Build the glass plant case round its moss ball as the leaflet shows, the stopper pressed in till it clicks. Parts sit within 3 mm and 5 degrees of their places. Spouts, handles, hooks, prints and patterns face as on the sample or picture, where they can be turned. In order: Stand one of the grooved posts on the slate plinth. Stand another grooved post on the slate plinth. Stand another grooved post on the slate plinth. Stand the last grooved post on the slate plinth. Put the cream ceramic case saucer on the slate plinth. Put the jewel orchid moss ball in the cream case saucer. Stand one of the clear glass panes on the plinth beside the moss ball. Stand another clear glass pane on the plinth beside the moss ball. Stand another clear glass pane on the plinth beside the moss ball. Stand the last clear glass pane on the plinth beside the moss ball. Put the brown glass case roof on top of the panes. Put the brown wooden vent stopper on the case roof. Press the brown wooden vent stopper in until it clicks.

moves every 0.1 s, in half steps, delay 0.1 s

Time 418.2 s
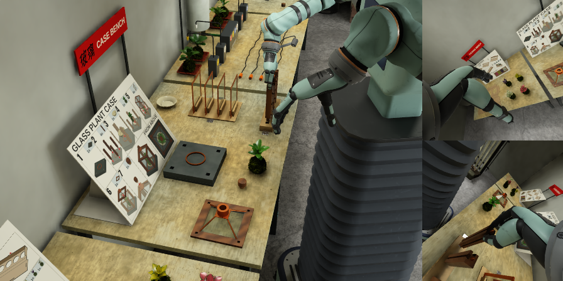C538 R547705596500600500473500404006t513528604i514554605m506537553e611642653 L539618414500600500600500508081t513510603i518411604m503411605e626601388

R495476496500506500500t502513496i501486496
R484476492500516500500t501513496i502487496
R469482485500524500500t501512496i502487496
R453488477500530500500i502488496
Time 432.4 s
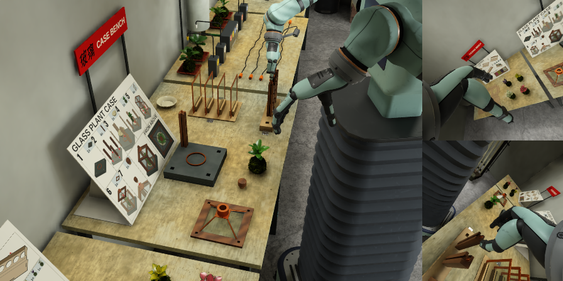C538 R550703608500600499474499403021t513516604i513562605m506536562e614629656 L539618414500600500600500508081t513510603i518411604m503411605e626601388

hold
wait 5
R498498499
hold
hold
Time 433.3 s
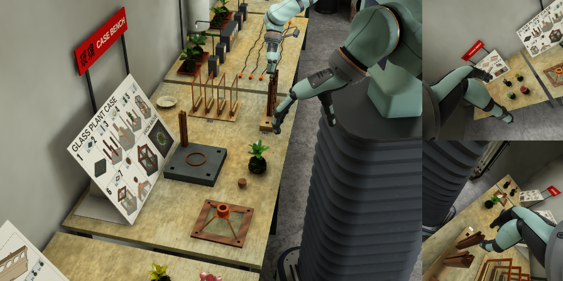C538 R550703608500600499474499403021t513516604i513562605m506536562e614629656 L539618414500600500600500508081t513510603i518411604m503411605e626601388

hold
R500502500
R501508498503500499500
R501518498
R500528500
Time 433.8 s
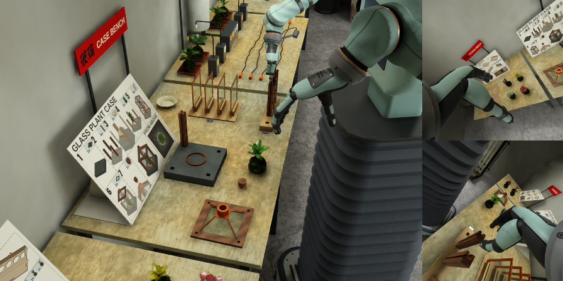C538 R550705608501600500474500403021t513516604i513562605m506536562e613631656 L539618414500600500600500508081t513510603i518411604m503411605e626601388

R500532500
R500530500t500502500i500499500
R500518500t500505500i500496500
R502508501
